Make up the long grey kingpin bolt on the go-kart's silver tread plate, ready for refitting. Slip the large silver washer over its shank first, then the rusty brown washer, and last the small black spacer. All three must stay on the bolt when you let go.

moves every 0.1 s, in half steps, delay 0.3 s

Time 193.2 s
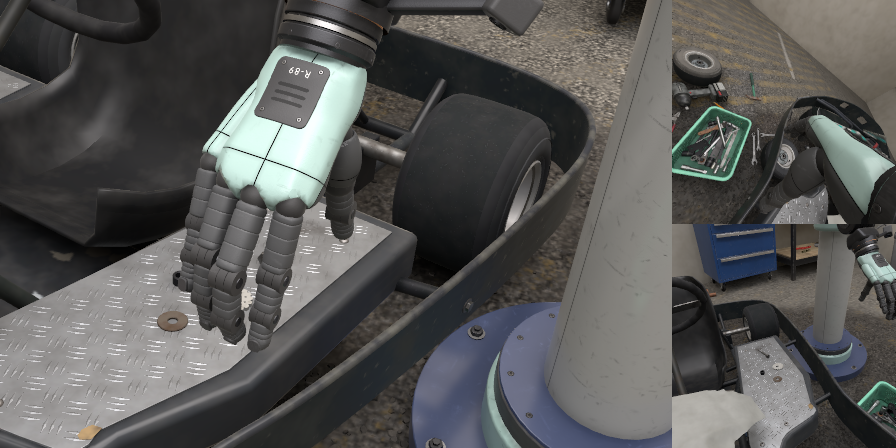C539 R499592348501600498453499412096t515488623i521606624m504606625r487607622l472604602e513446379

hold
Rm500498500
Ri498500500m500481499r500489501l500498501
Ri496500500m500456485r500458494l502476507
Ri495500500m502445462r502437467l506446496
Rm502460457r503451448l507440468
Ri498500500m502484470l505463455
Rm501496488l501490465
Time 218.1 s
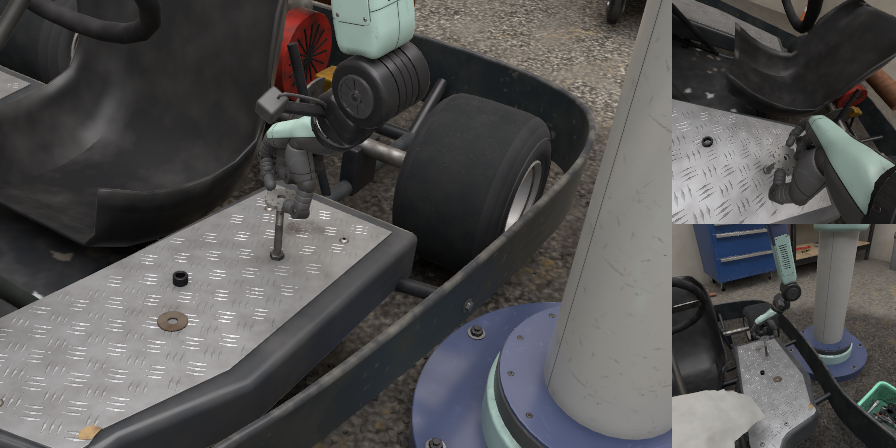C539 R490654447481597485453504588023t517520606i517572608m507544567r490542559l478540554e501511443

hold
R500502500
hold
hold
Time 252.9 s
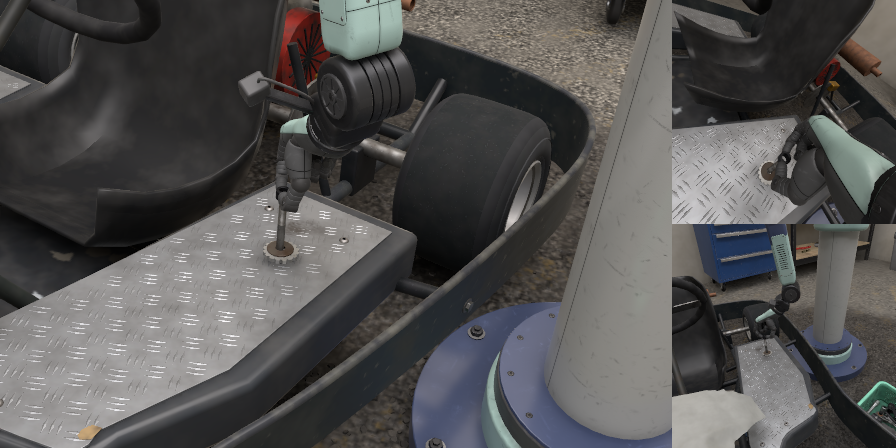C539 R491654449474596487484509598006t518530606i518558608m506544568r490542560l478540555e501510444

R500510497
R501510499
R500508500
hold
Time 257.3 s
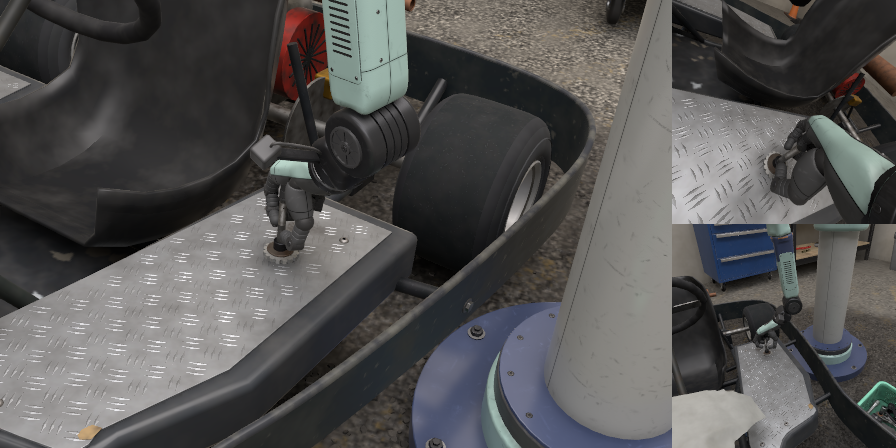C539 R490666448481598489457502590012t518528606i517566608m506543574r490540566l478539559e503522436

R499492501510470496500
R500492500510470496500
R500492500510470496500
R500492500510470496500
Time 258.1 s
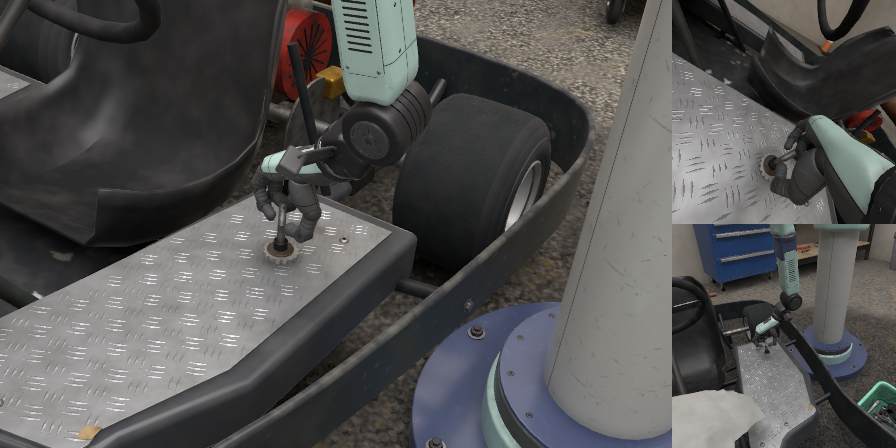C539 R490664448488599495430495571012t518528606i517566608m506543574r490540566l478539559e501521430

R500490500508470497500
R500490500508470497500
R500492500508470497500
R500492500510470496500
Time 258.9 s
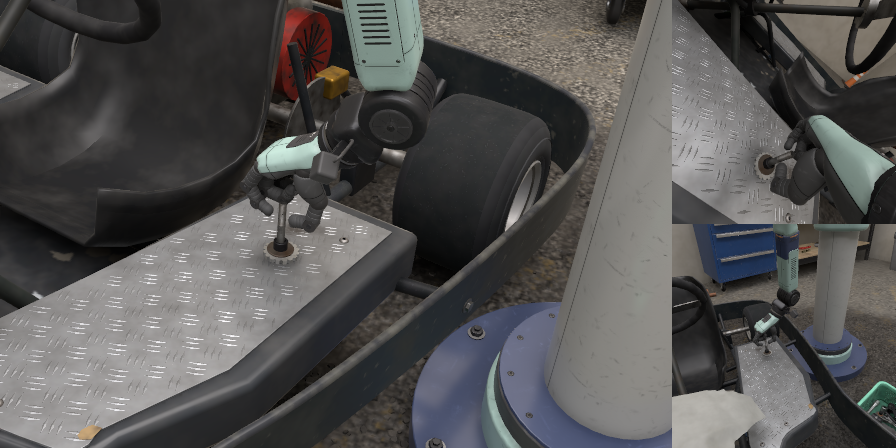C539 R490661448492600503409492542012t518528606i517566608m506543574r490540566l478539559e500521424

hold
hold
hold
Rt500505500i501494500
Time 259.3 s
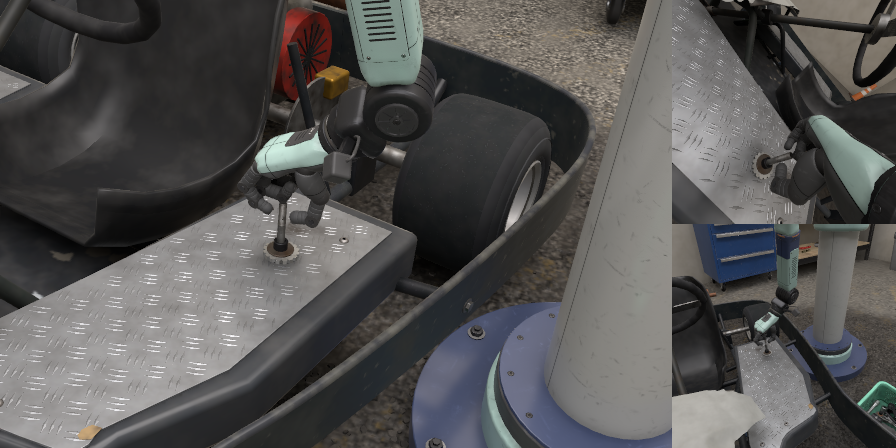C539 R490660448493600505406491534012t518528606i517566608m506543574r490540566l478539559e500521422

hold
Ri501494500
Ri501494500
Rt500501500i501494500
Rt500502500i501494499
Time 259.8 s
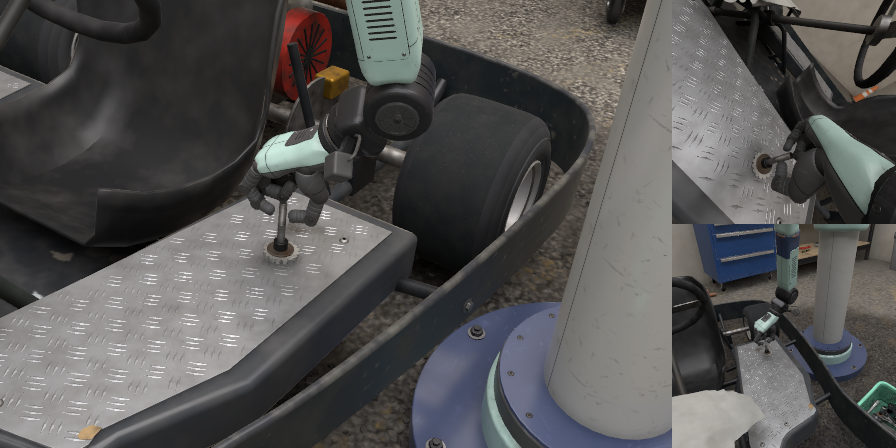C539 R490660448493600505406492534004t518533606i518560608m506543574r490540566l478539559e500521422

Rt500503500i500494499
Rt500500499i500498499
Rt500502498i500497498m500500498r500500498l501500499
Rt501505497i501495496m500500497r500500497l501500497
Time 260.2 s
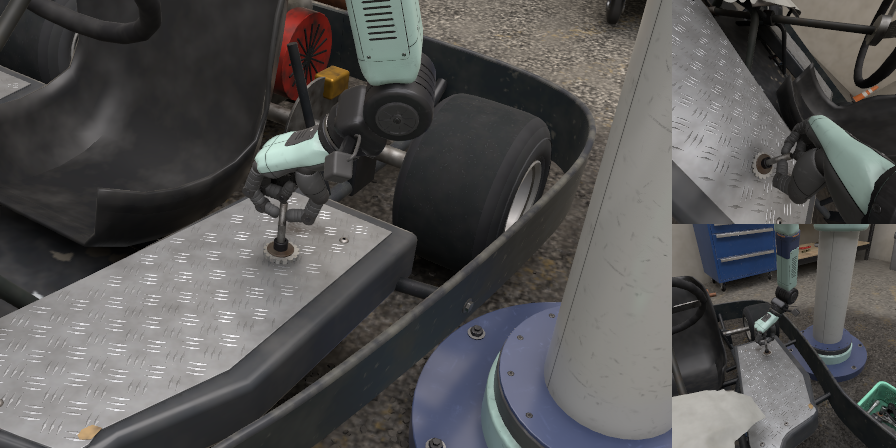C539 R490660448493600505406492534000t518534607i519555609m506543574r490540566l478539559e500521422

Ri501496497m500500497
Rt500506498i501494497m500500497r500500497l501500497
Rm500500497r500500497
R500500500m500500497l500500498
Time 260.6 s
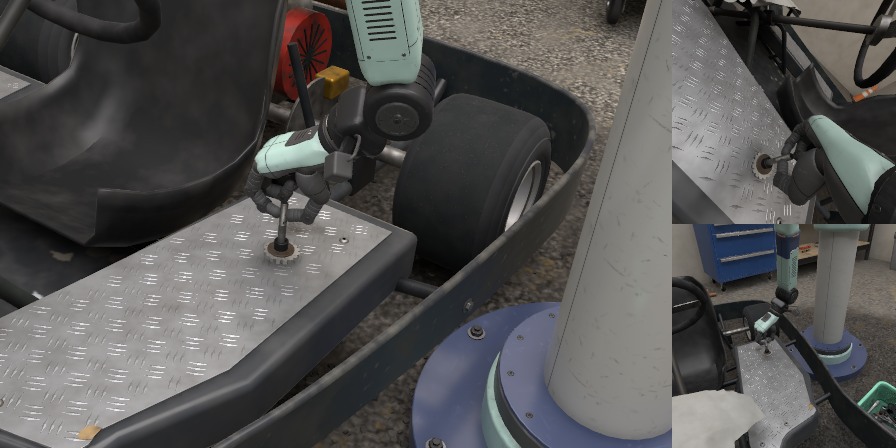C539 R490661448493600505406492534000t518534606i519554608m507543571r490540563l479539557e500521422

Rm500500497r500500497l500500498
hold
Rm500500497r500501497l500501498
R503502508
R508504523
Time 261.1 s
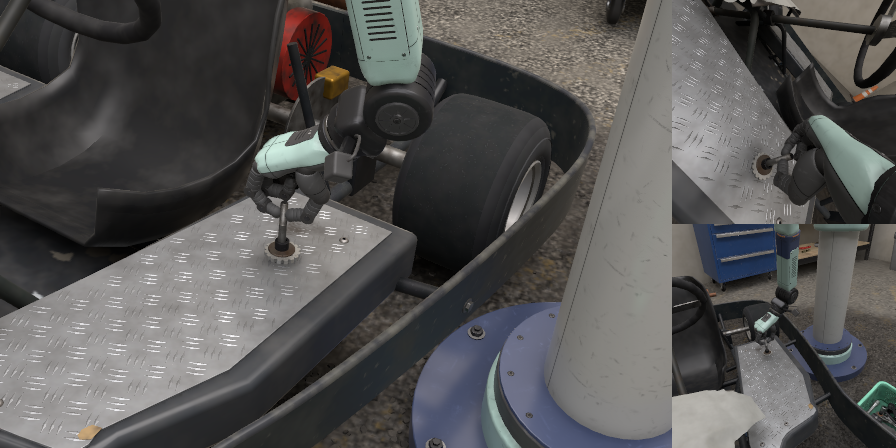C539 R490661448493600505406492534000t517535606i519554608m507543567r490540559l479539554e500521422

R514508540m500501498r499501499l500501499
R518514550
R520520554500500497500
R520524551m500501499r500501499l500501499
R517530545
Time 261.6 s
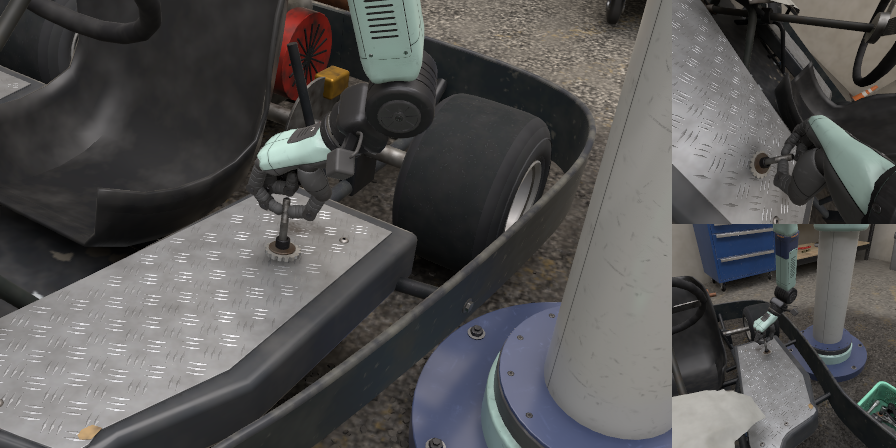C539 R492661452493600504406492534000t517535606i519554608m507544564r490541557l478541552e501522425

R513536538
R506538520499500499500
R496538493
R490534473t501503498i500496498r500501500
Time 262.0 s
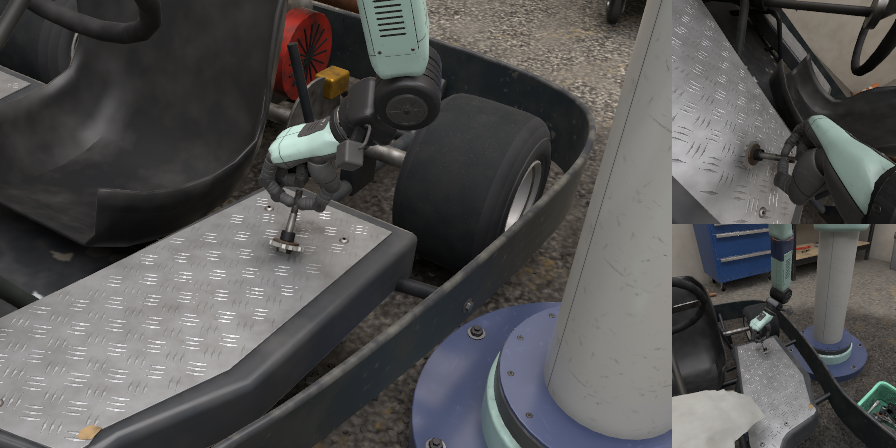C539 R495666460494600504406493534000t517535606i519554608m507545563r490542556l478542551e504527430

R487530462t502504498i501496498m500500501
R487524465t501502499i500498499r500500501l501499501
R489520472m500499503r500499502l501499502e506512494
R492518477m500499503r500499503l501499503e506508517
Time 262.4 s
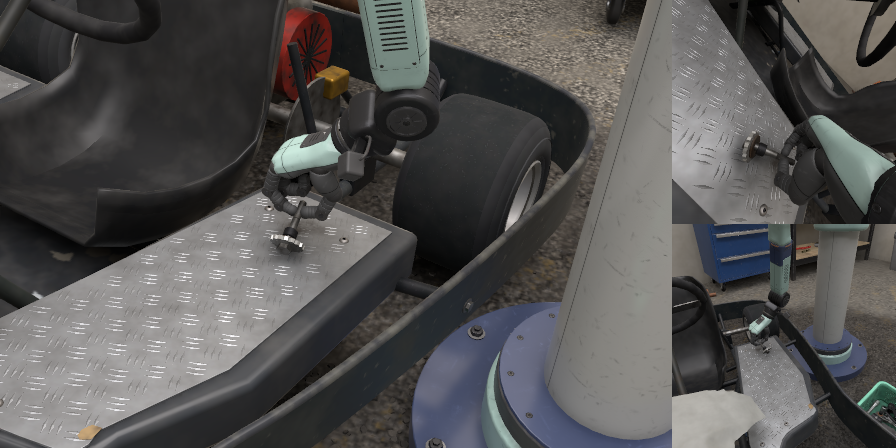C539 R494671459494600503406494534000t517535606i519554608m507545563r490542556l478542551e506531430

R494518483m500499503e510504544
R494514486e510502547
Re507500535
hold
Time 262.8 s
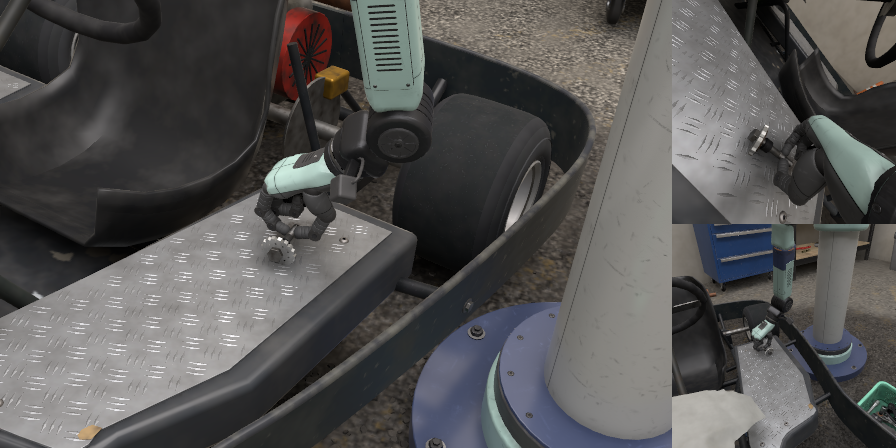C539 R493674455494600504406494534000t517535606i519554608m507544566r490542559l479541553e507532431

Ri501496498
Rt501503499
Ri501495498m500501499r500500499l500500499
Ri501496498
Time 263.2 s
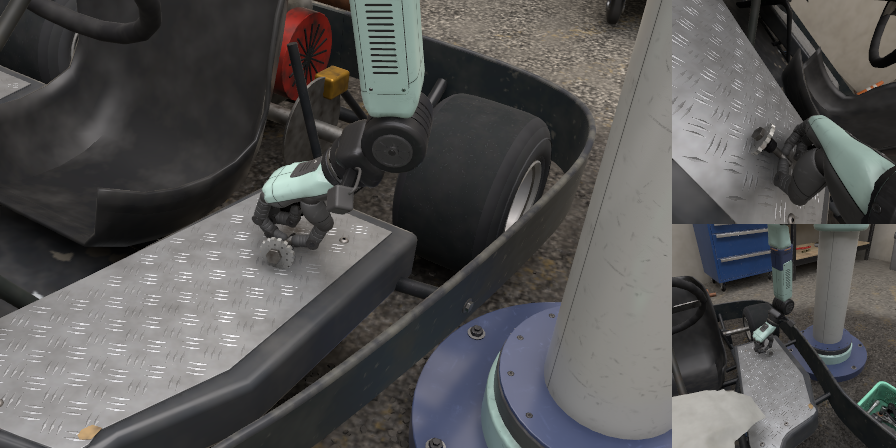C539 R492675453494600504406493534000t517535606i519554608m507544567r490542559l479541554e508532435

Rt500501500i500499500m500500499
Rt500499500i500501500m500499501r500500501l500500501
Rt500496501i499504500r500500501
Rt500494501i499505500
Rt499484500i498519499m500500503r500500502l500500502
Rt499487501i498517499m500500505r500498503
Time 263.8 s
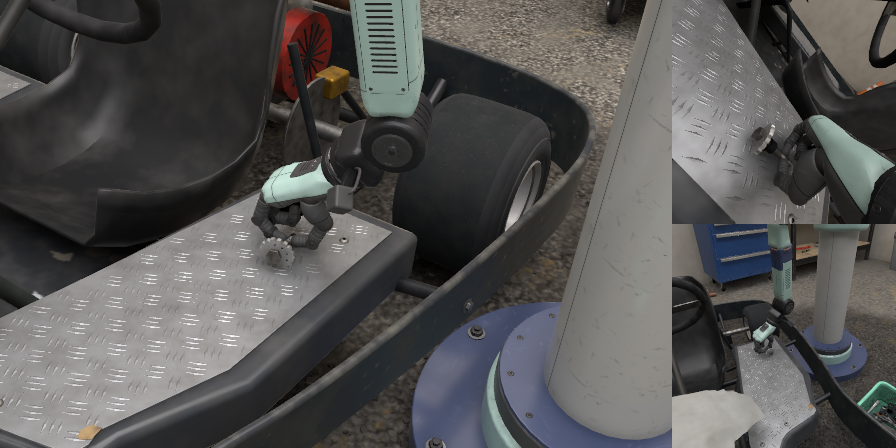C539 R492675453494600504406493534000t517534606i519555608m507544566r490541559l478541554e508532435

Rm500500505r500498503
Rt500498500m499500504r500499503l500500502
hold
Rt500501499r500500502
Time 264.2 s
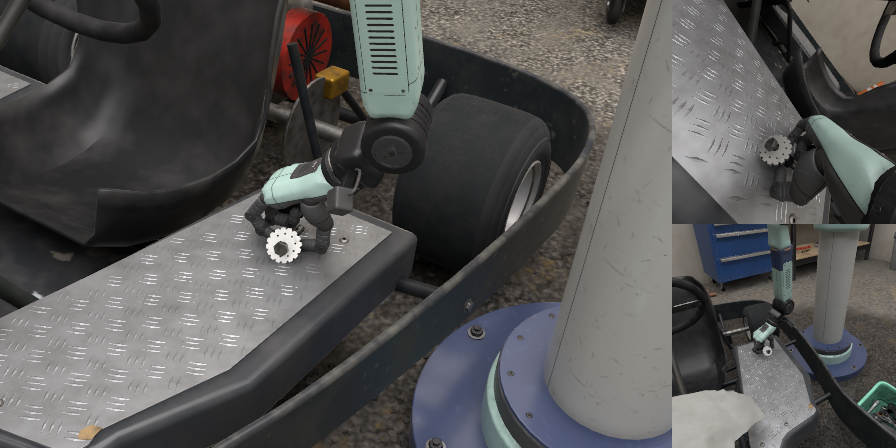C539 R492676453494600504406494534024t516519607i517573608m507543571r490540562l478541556e508533435

Rm500500501r500500502l500500501
Rl501498502
hold
R500498500l501499501
R501492501
R501484501
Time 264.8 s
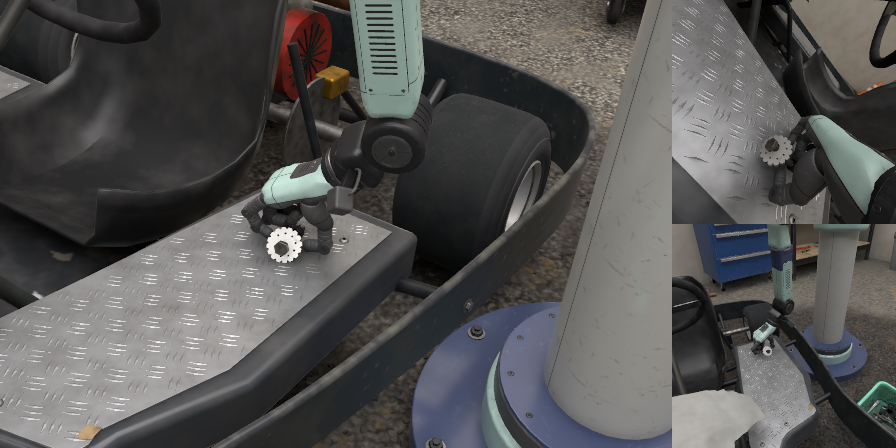C539 R492676453494600504406493534025t516519606i516575607m506543574r490540566l479539559e508533435

R501468504
R504452504501502501500
R508430503506506506500
R518418499510514513500
R527416493514522523500
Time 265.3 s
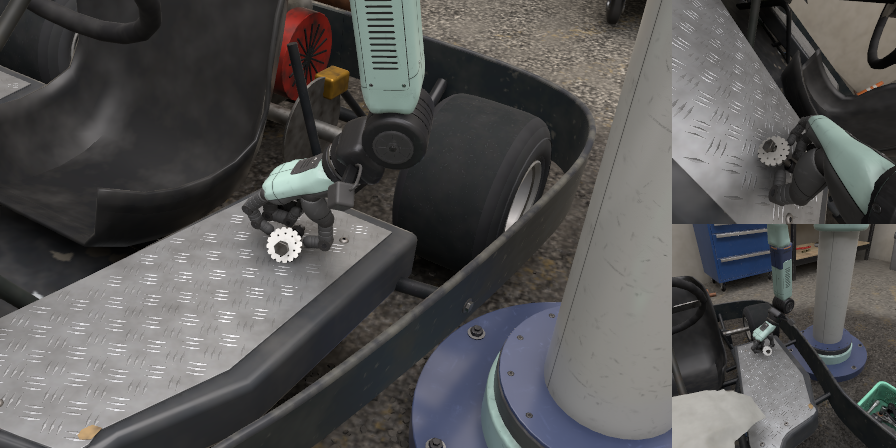C539 R492671454494600504406493534025t516519606i516575607m506543574r490540566l479539559e506529436

R534422489517528528500
R538428487521530533500
R537432486524532533500
R538432485524532533500
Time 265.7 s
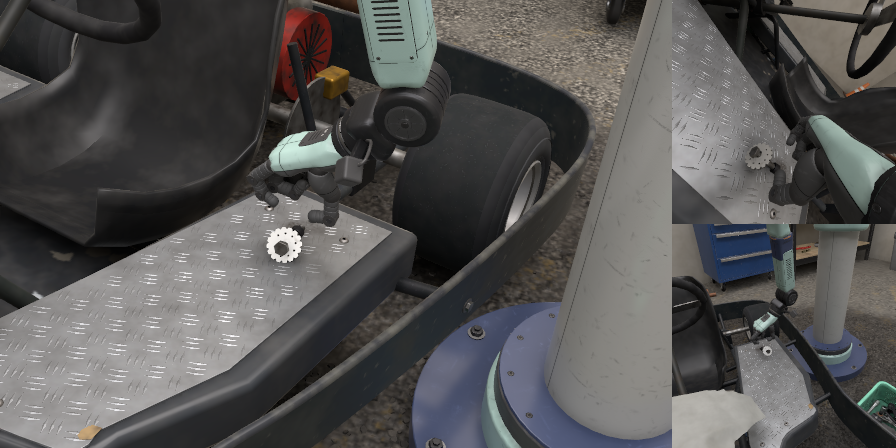C539 R495660453487599509410485541025t516519606i516575607m506543574r490540566l479539559e502522434

R538434485522534534500
R537434483522534534500e510522499
R535438485522532534500
R533444485521528530500
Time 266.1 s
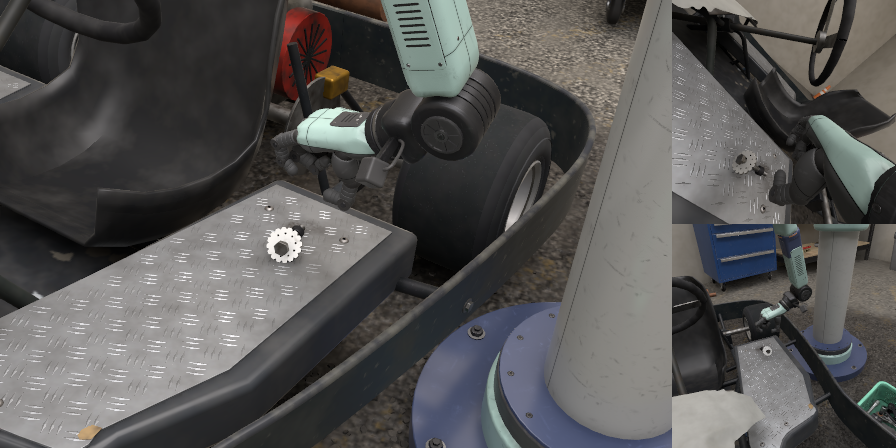C539 R500649452473593524422464552025t516519606i516575607m506543574r490540566l479539559e502523431

R528452489517524526500
R521464490513520518500
R514474494508514514500e503510486
R508486497506508509500e500506483
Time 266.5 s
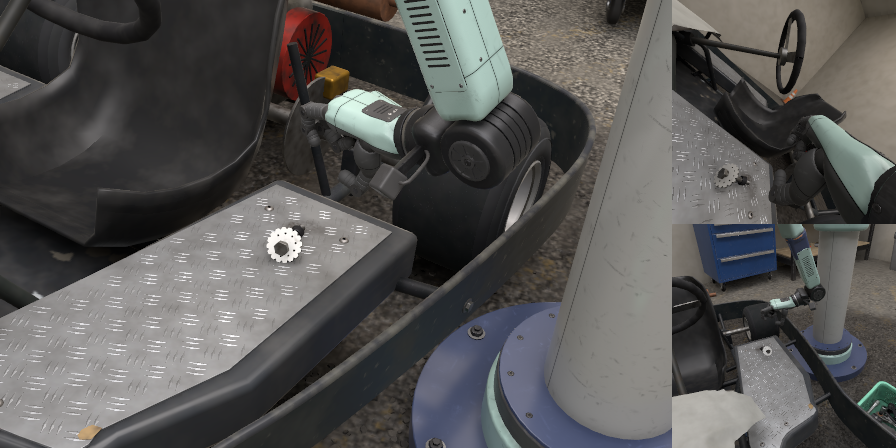C539 R505639450463584539439446558025t516519606i516575607m506543574r490540566l479539559e504526431

hold
hold
hold
hold
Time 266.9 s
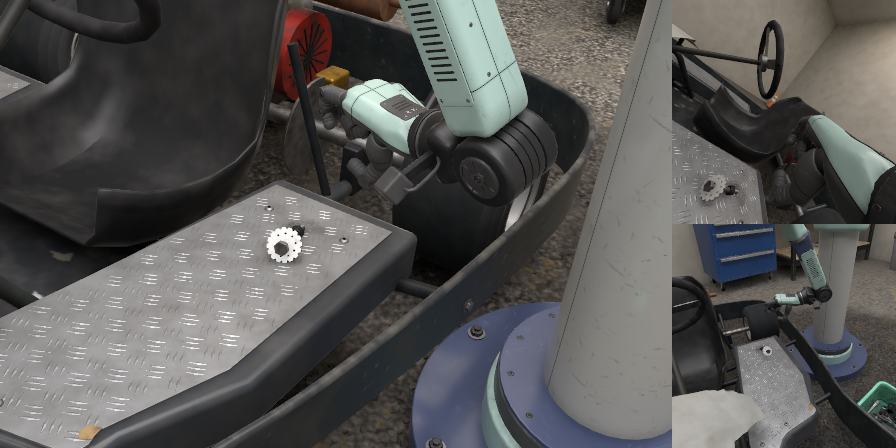C539 R507635449460579546448439560025t516519606i516575607m506543574r490540566l479539559e504527429

hold
hold
hold
hold
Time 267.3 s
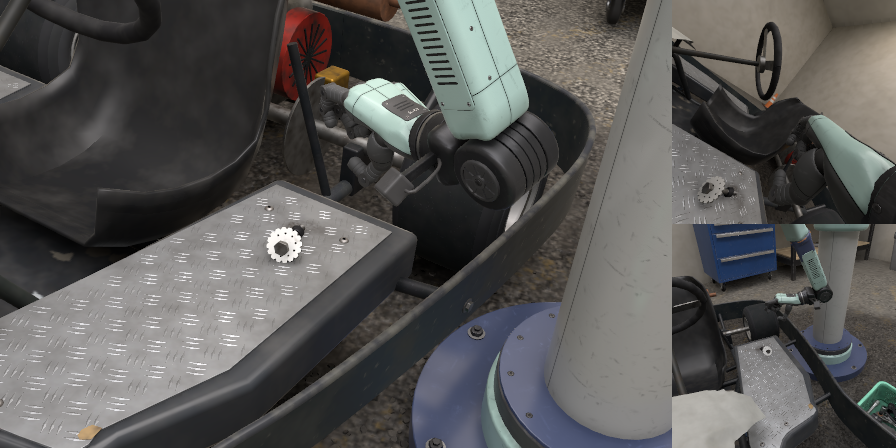C539 R507634449460579547448438560025t516519606i516575607m506543574r490540566l479539559e504528429

hold
hold
hold
hold
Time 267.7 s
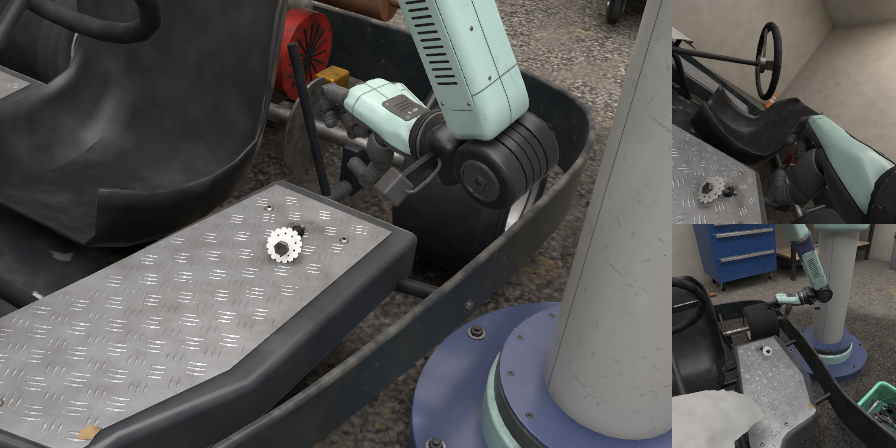C539 R507634449460579547448438560025t516519606i516575607m506543574r490540566l479539559e504528429

hold
hold
hold
hold
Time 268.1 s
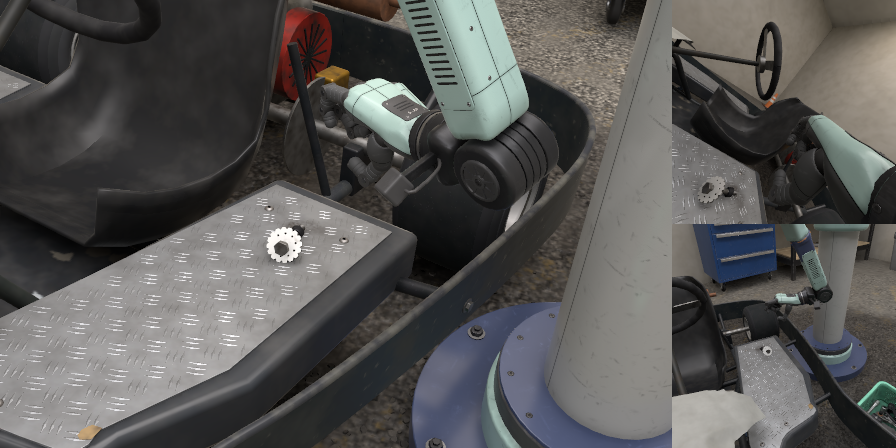C539 R507634449460579547448438560025t516519606i516575607m506543574r490540566l479539559e504528429

done
